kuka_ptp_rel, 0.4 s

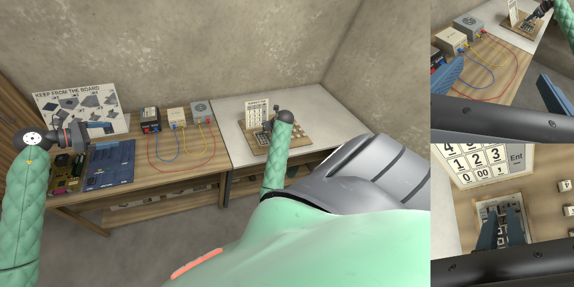R joints 5 4 52 107 14 -85 153, 538 -725 86, 49 -20 -85, -38 -93 0, 14. L joints 29 21 -25 106 -94 77 -49, 732 1 337, -1 -91 -42, -100 2 -1, 110. Torso joints 945. Base. Camera 124 -47 839, 51 -38 -77, -59 -81 0

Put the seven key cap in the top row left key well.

R: PTP_REL {A1 1.40, A2 -3.05, A3 -0.62, A4 1.20, A5 -3.16, A6 0.14, A7 -0.40}
R: GRIP(9.1)
